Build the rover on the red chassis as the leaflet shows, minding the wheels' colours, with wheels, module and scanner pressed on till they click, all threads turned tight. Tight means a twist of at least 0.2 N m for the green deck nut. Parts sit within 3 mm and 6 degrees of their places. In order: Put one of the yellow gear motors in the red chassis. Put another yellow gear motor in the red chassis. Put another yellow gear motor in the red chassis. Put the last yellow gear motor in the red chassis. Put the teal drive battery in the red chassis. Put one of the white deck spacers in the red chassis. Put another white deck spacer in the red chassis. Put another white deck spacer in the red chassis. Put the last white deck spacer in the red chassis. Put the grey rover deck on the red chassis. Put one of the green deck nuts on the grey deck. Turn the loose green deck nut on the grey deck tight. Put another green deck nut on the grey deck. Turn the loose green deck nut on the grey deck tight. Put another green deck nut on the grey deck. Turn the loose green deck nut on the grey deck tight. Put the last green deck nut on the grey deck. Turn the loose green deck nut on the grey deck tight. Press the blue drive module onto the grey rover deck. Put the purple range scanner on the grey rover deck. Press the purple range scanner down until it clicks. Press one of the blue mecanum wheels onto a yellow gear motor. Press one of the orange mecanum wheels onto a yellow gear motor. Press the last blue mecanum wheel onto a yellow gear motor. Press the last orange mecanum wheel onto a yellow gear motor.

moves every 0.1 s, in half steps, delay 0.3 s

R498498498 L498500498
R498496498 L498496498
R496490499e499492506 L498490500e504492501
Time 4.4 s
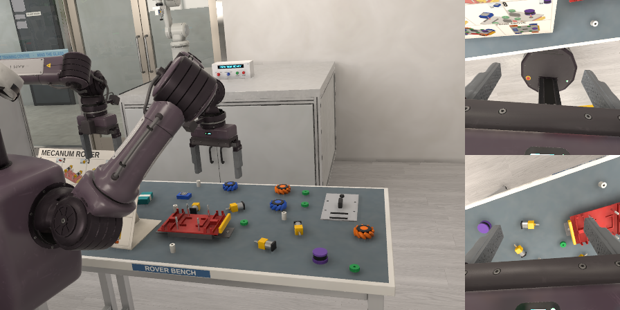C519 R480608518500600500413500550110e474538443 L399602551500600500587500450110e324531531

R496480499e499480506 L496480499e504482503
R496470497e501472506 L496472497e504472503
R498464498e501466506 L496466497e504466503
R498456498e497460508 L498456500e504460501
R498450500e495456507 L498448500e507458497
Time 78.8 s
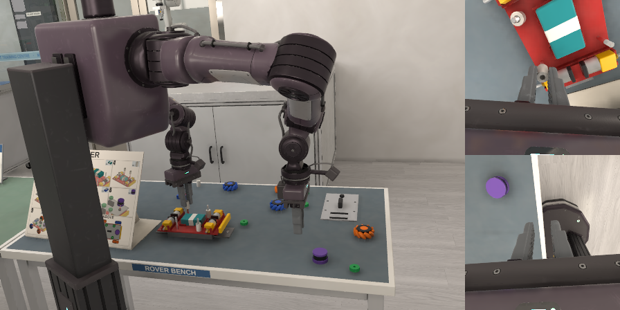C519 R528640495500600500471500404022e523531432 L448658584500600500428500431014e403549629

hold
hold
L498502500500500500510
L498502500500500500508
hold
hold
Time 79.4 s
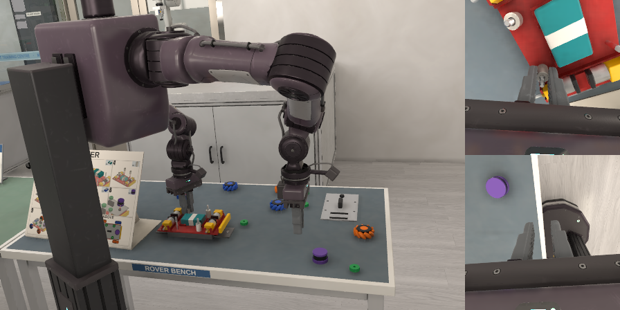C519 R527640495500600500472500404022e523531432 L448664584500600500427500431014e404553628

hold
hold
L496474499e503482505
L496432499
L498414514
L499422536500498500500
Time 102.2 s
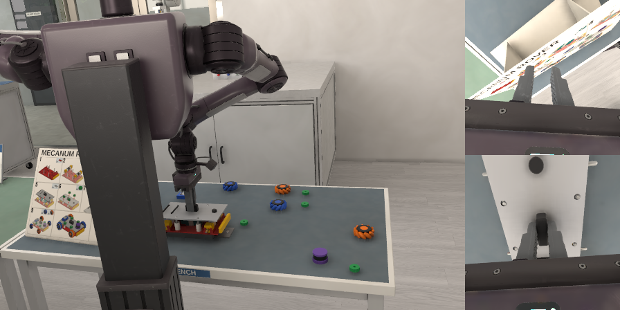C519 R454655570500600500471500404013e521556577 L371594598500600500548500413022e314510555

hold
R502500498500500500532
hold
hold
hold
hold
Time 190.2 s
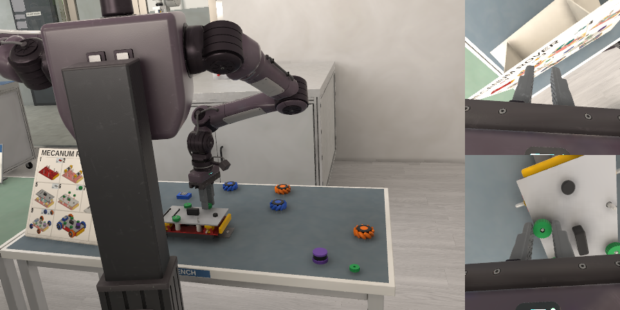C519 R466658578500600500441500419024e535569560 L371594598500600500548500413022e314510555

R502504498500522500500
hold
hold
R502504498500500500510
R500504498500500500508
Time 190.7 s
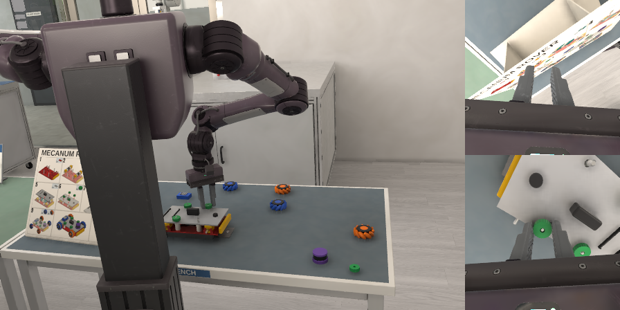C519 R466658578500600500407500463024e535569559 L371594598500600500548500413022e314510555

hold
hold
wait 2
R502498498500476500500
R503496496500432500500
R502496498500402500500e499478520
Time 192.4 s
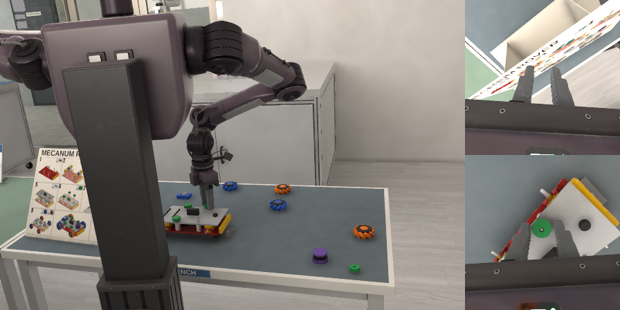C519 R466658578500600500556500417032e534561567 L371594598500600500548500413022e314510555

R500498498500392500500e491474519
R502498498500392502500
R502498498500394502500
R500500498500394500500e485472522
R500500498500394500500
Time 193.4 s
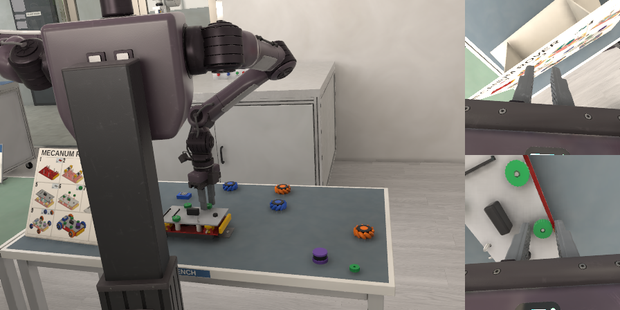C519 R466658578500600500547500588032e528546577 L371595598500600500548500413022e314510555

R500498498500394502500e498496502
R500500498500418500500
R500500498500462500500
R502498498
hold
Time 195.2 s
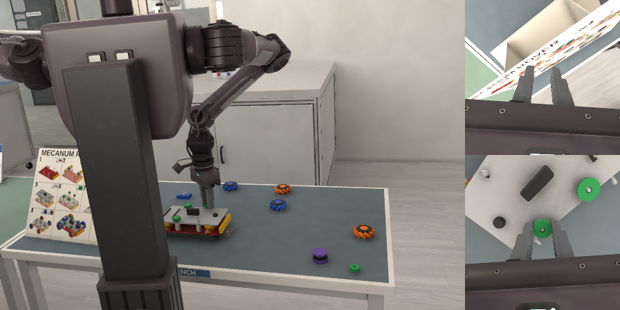C519 R466658578500600499446500584024e525541580 L371594598500600500548500413022e314510555

R500504498500608500500
R500506498500608500500
R500506498500606500500
R500506498500606500500
R500506498500608500500
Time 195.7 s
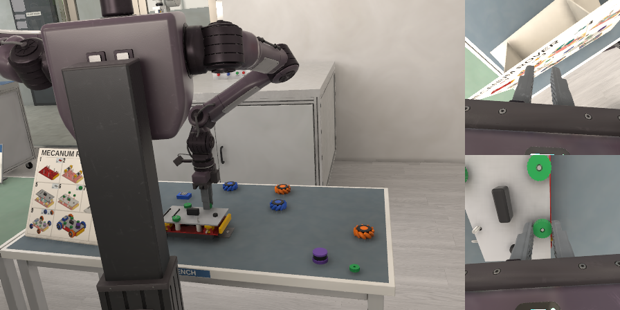C519 R466658578500600500535500594024e530549575 L371594598500600500548500413022e314510555

R500506498500608500500
R500506498500606500500e506522485
R500506498500606500500
R500504498500608500500
R502504498500608500500
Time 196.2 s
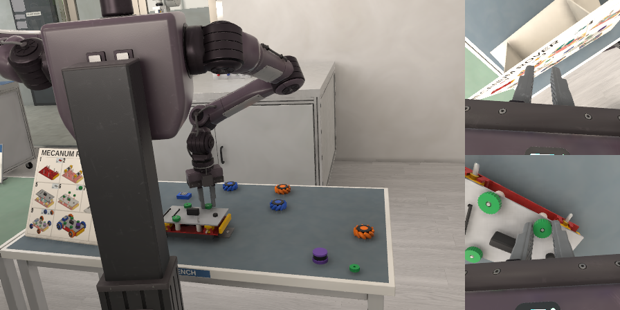C519 R466658578500600500598500518024e533557569 L371594598500600500548500413022e314510555

R502504498500606500500
R502504498500608500500
R502504498500608500500e500518486
R502504498500606500500
R502504498500608500500
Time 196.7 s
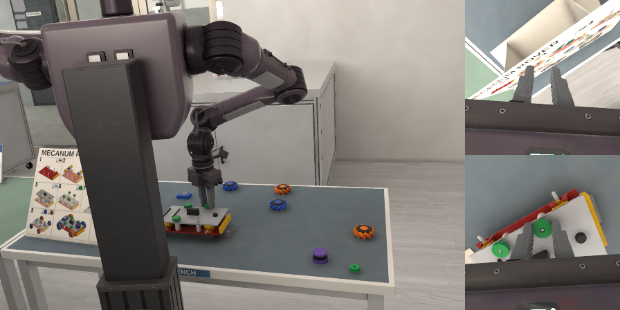C519 R466658578500600500567500425024e534563564 L371595598500600500548500413022e314510555

R502504498500608500500
R502504498500606500500
R502504498500606498500e496504501
R503504496500608498500
R503504496500600500500e498502500
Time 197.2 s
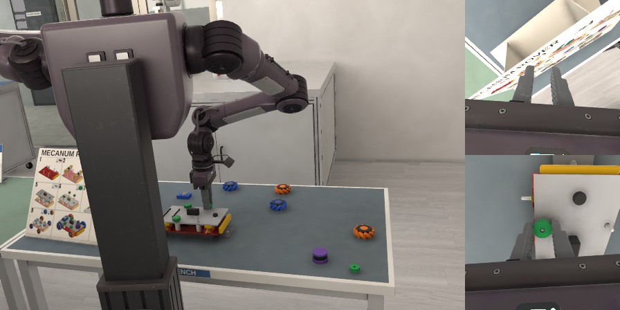C519 R466658578500600500470500405024e535569560 L371594598500600500548500413022e314510555

R503504496500562500500
hold
hold
hold
R503504496500500500510
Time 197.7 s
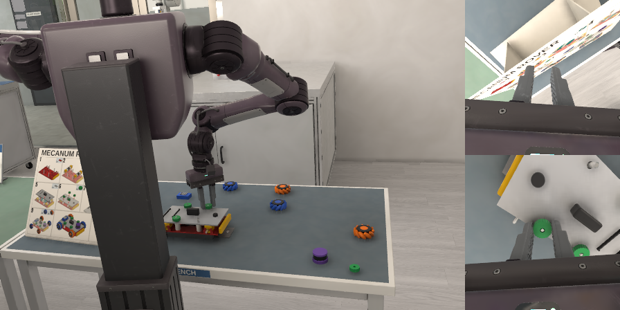C519 R466658578500600500408500462024e535570559 L371595598500600500548500413022e314510555

R503504496500500500508
hold
hold
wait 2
R500498498500476500500
R500498498500432500500
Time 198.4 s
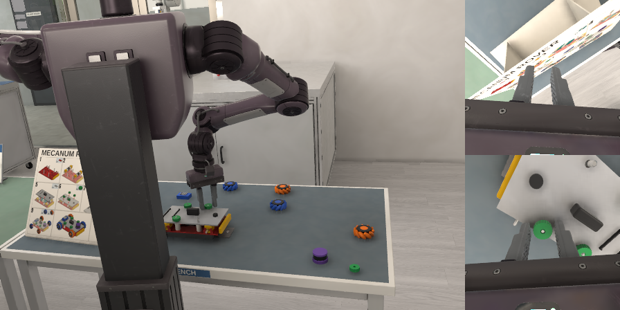C519 R466659578500600499407500463032e535570559 L371595598500600500548500413022e314510555

R500496500502402500500e497478522
R500496500502394500500
R500496498500394500500
R501496496500394500500
R500498498500392500500
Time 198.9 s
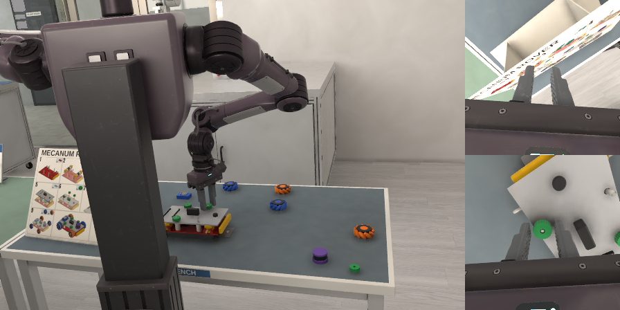C519 R466658578500600500440500420032e535567561 L371594598500600500548500413022e314510555

R500498498500394500500e495476521
R502498498500394500500
R502500498500394500500
R500500498500394500500
R500498498500394500500e491474521
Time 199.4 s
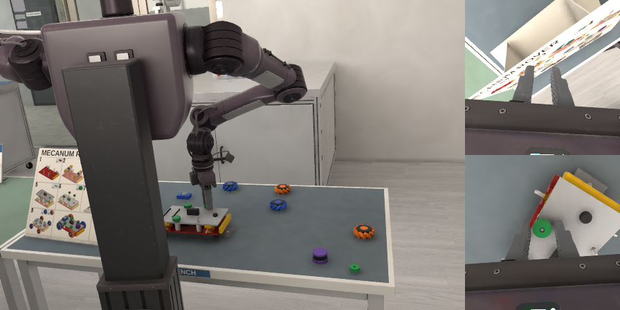C519 R466658578500600500537500407032e534562566 L371594598500600500548500413022e314510555

R502498498500394500500
R500498498500394500500
R500500498500394502500
R500500498500394502500e489472519
R500498498500394500500
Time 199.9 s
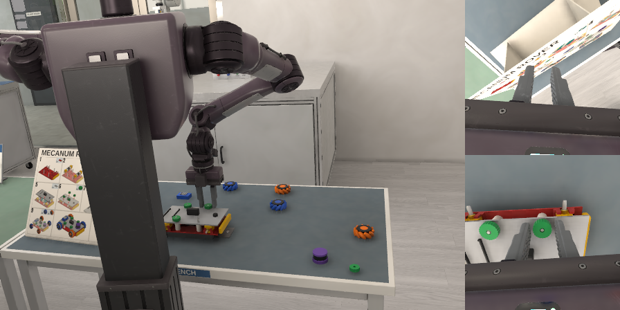C519 R466658578500600500599500484032e532555571 L371594598500600500548500413022e314510555

R502498498500394500500
R503500496500392500500
R500500498500394500500
R500498498500394500500e479468521
R502498498500394502500e486478512
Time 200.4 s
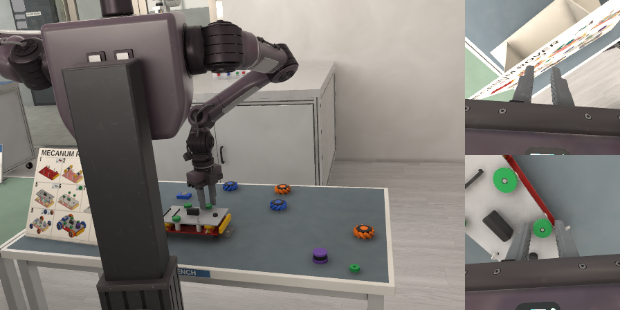C519 R466658578500600500565500576032e529548576 L371595598500600500548500413022e314510555

R502498498500394502500e497490504
R502500498500394500500e500502500
R500500498500418500500
R500500498500462500500
hold
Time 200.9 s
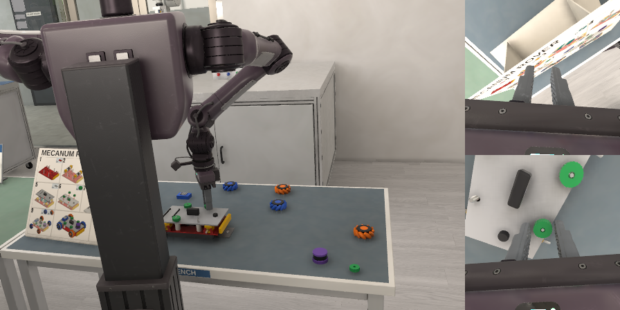C519 R466658578500600500468500595032e525542579 L371595598500600500548500413022e314510555

R502498498500500500500
hold
hold
hold
R503500496
hold
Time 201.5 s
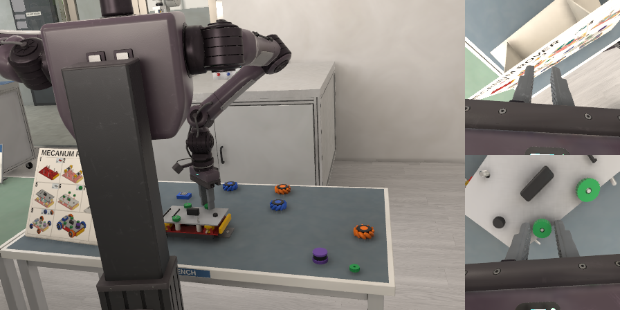C519 R466658578500600499444500583032e525542580 L371594598500600500548500413022e314510555

hold
hold
R501500496500500500468
hold
R502500498
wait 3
R502500498500524500500
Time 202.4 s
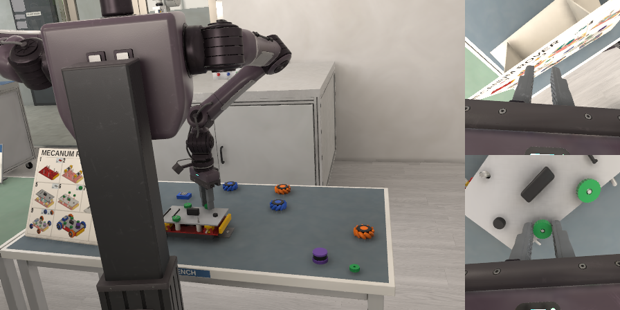C519 R466658578500600499444500583025e525542580 L371594598500600500548500413022e314510555

R502500498500568500500
R502502498500598500500
R502502498500606500500
R503504496500606500500
R503504496500606500500
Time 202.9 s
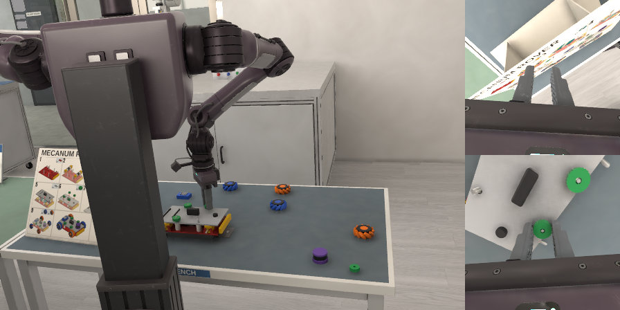C519 R466658578500600500475500597024e526544579 L371595598500600500548500413022e314510555

R503506496500606500500
R503506496500606500500
R503506496500606500500
R503506496500606500500
R503506494500606500500e504522486
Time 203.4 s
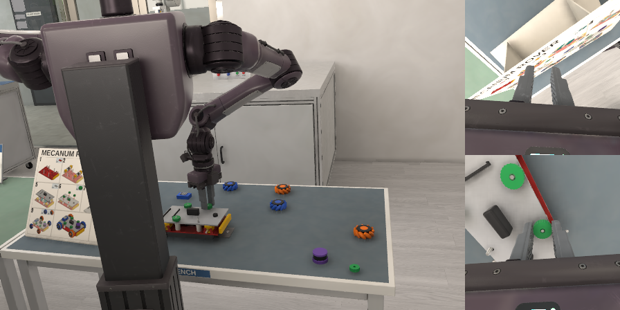C519 R466658578499600500570500571024e531552573 L371594598500600500548500413022e314510555

R503504494500606500500
R503504494500606500500
R501504494500606500500
R501504494500606500500
R501504496500606500500
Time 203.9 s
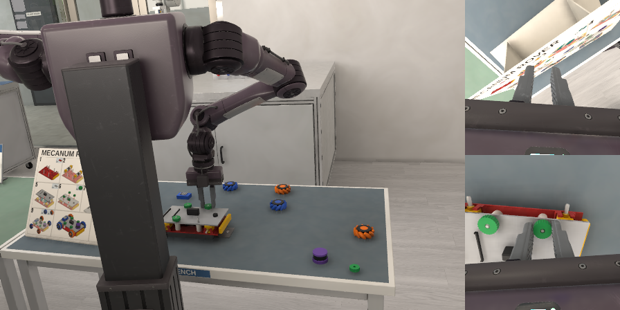C519 R466658579500600501597500477024e534559568 L371595598500600500549500413022e314510555

R501504496500606500500
R501504496500608500500e498518486
R501504496500608502500
R501504496500606502500
R501504496500606500500
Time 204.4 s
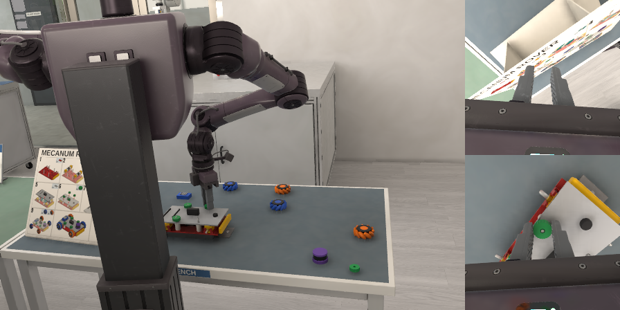C519 R466658578501600501531500405024e535566563 L371594598500600500548500413022e314510555

R500504498500606500500e497512493
R500504498500606500500e497500504
R500504498500606500500
R500504498500582500500e498504500
R500504498500540500500
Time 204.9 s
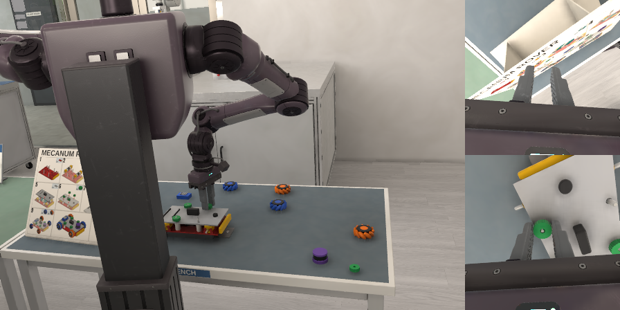C519 R466658578501600500435500424024e535570559 L371594598500600500548500413022e314510555

hold
hold
R500504498500500500510
R500504498500498500508
hold
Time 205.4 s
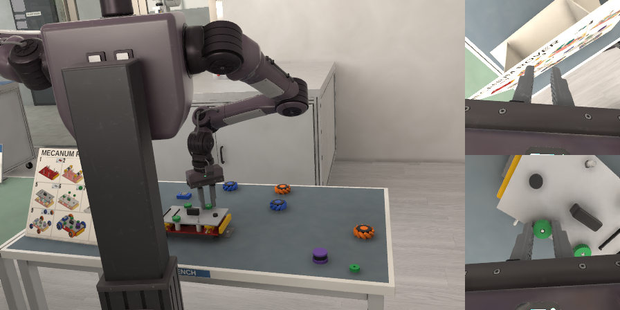C519 R466658578500600499407500464024e535570559 L371594598500600500548500413022e314510555

hold
R500500500502492500500
R500498498502454500500
R502496498500414500500
R502496498500398500500e499476520
R500496498500394500500
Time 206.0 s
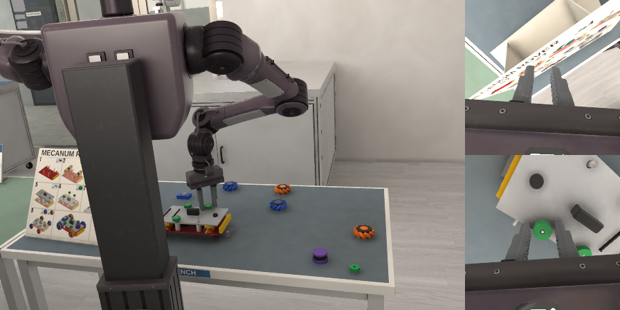C519 R466659578501600500408500461032e535570559 L371594598500600500548500413022e314510555

R500496498500394500500
R500496498500394500500
R500498498500394500500
R500498498500394500500e495476521
R500498498500394500500
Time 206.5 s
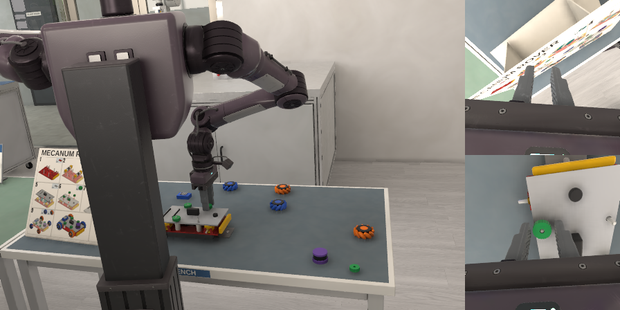C519 R466658578501600500477500403032e535565563 L371594598500600500548500413022e314510555

R500498498500392500500
R502500498500392500500
R502500498500394500500
R500498498500394500500e491472521
R500498498500394500500
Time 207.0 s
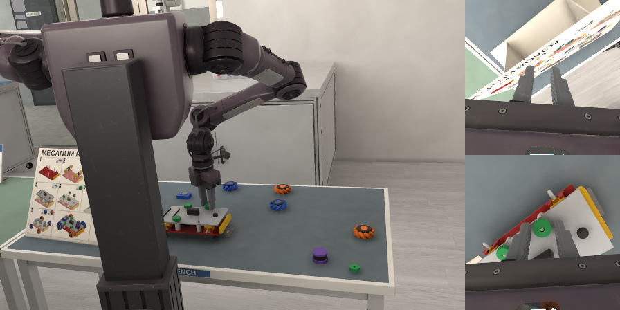C519 R466658578500600501572500430032e534559568 L371594598500600500548500413022e314510555

R500500498500394500500
R500500498500394500500
R500498498500394500500
R502498498500394500500e485468522
R502500498500394500500
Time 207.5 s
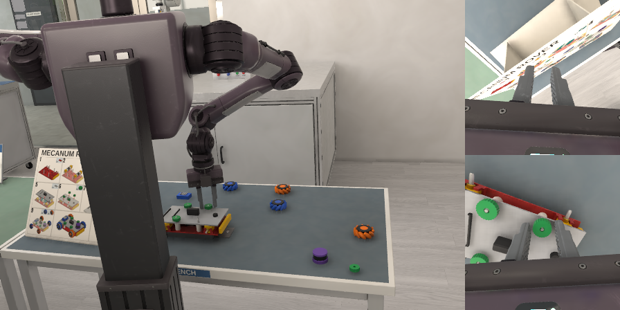C519 R466658578500600501597500525032e531553573 L371594598500600500548500413022e314510555

R500500498500394500500
R501498496498394500500
R502498498498394500500e488484510
R502498498500394500500e495494503
R502500498500402502500e502502498
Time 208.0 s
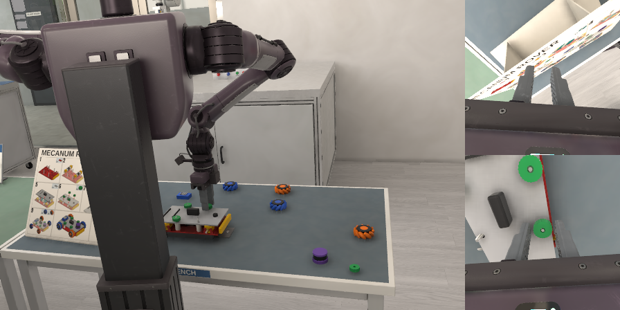C519 R466658578500600500529500596032e527545578 L371594598500600500548500413022e314510555

R500500498500440502500
R502498498500480500500
hold
R500500498500500500500
hold
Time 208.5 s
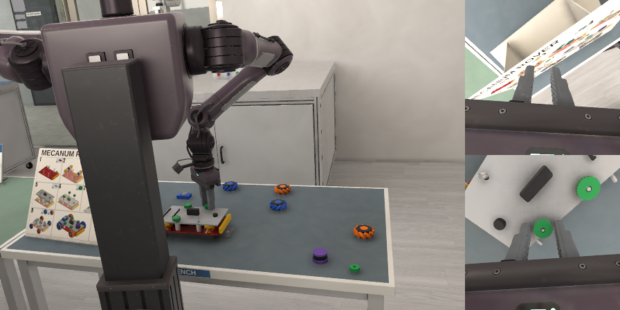C519 R466658578500600499445500584032e526543579 L371595598500600500548500413022e314510555

R500500498500500500468
hold
hold
hold
hold
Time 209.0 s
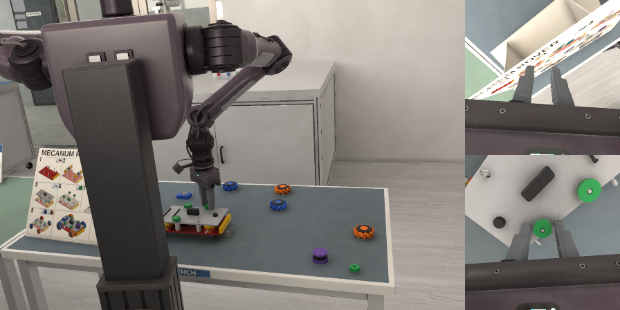C519 R466658578500600499444501583032e525543580 L371594598500600500548500413022e314510555

hold
R502498498502508500500
R502500498502546500500
R502500498500586500500
R502502498502604500500
R503502496502606500500
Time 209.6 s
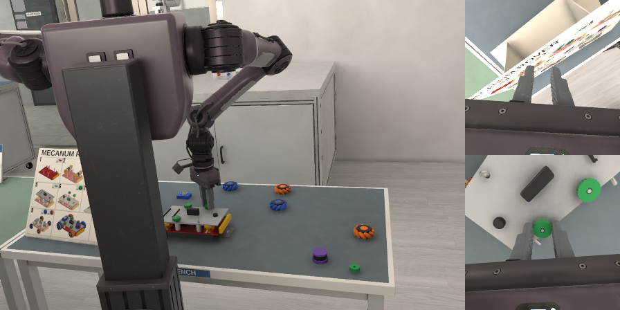C519 R466658578500600499446501584024e525543579 L371595598500600500548500413022e314510555

R503504496500606500500
R503504496500606500500
R503504496502606500500
R503504496500606500500
R503504496500606500500
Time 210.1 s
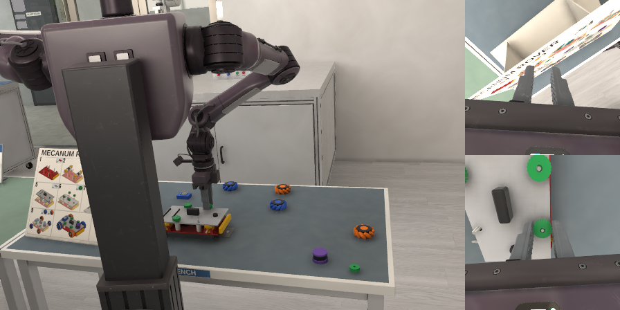C519 R466658578500600500536501593024e530551574 L371594598500600500548500413022e314510555

R503504496500606500500
R503504496500608500500e502520486
R503504496500606500500
R503504496500606500500
R501504496500606500500
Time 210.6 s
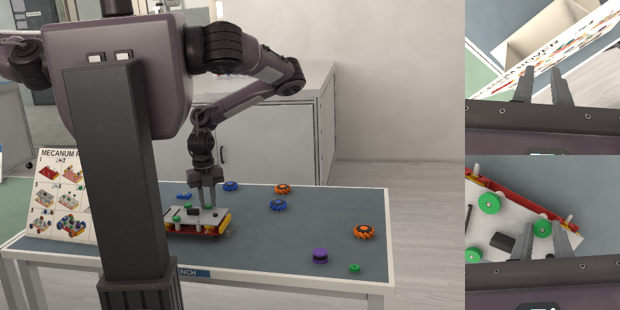C519 R466658578499600500598500518024e534558568 L371594598500600500548500413022e314510555

R501504496500606500500
R501504496500606500500
R501504496500608500500
R501504496500608500500e498518488
R501504496500606500500
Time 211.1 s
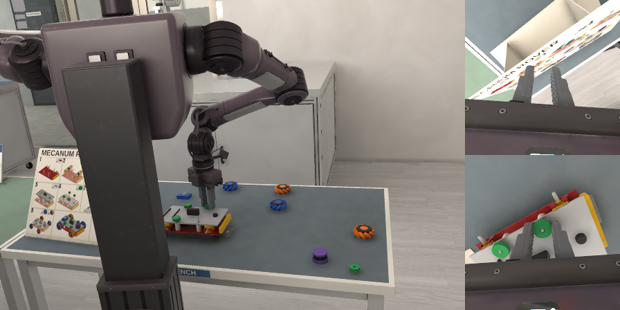C519 R466658578500600501566500425024e535564564 L371594598500600500548500413022e314510555

R501504496500606500500
R501504496500606500500e498516488
R501504496500606500500e498502500
R500504498500606500500e500500502
R500504498500600500500e499496506
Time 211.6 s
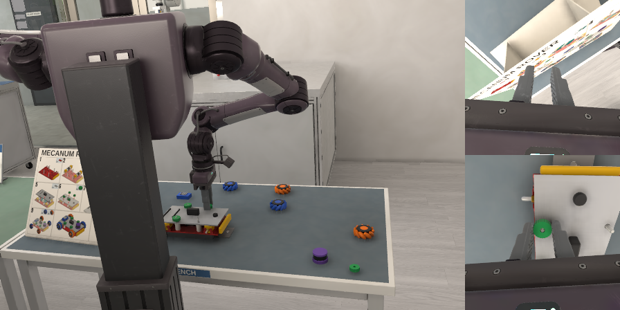C519 R466658578501600500470500405024e535570559 L371594598500600500548500413022e314510555

R500504498500564500500
R503504496500524500500
hold
hold
R503502496500544500500
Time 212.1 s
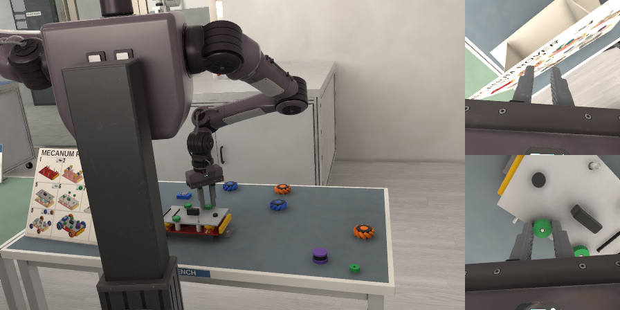C519 R466658578501600500408501461025e534569560 L371594598500600500548500413022e314510555

R503502496500582500500
R501502496500562502500
hold
R502502498500506500500
hold
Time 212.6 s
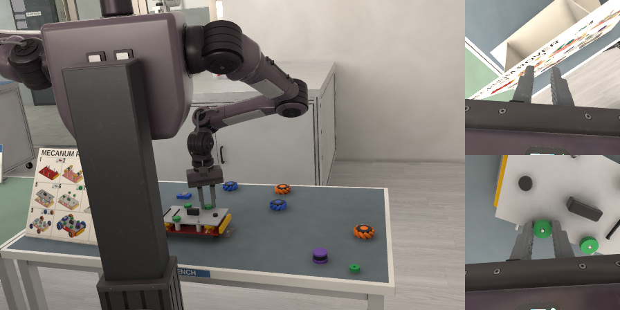C519 R466658578501600500400501492024e535571558 L371595598500600500548500413022e314510555

R502502498500504500521
hold
hold
hold
hold
R500500498500500500500
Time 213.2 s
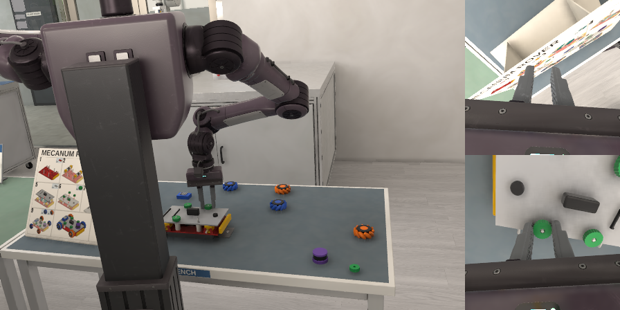C519 R466658578500600500400500502026e535572557 L371594598500600500548500413022e314510555

R502492498500498500500e500490510
R511460496500490500500e513460524
R527432492500480500500e529440523
R559452483500462500500e552446488
R585488474500444500500e568456454
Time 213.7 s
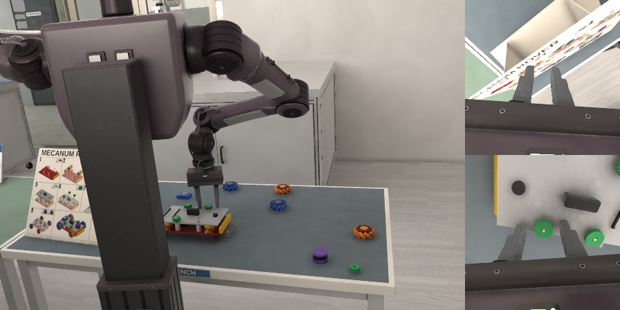C519 R467657578500600499400500501045e535571557 L371594598500600500548500413022e314510555

R597508472500434500500
R599512474500432500500
R597514474500432500500
R595512474500432500500
R595512474500434500500
